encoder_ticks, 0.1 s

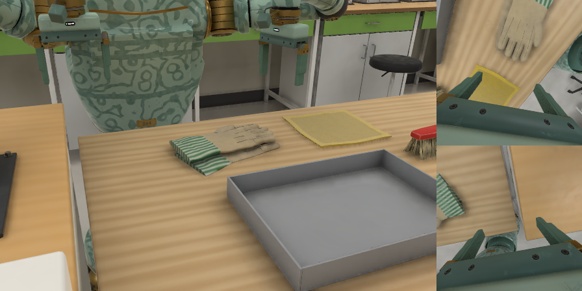R joints 150 48 -104 127 154 -106 109, 421 -181 186, 0 0 -100, 0 -100 0, 110. L joints 126 65 -85 124 151 -127 33, 455 279 156, 1 0 -100, -96 -28 -1, 110. Torso joints 132. Camera 1294 -195 412, -85 32 -42, 35 94 1
3752,2592,862,3498,3798,844,3288,110,3480,2786,1079,3460,3769,605,2418,110,132

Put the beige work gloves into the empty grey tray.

3751,2592,862,3498,3797,844,3288,110,3426,2795,1085,3479,3704,643,2396,110,132
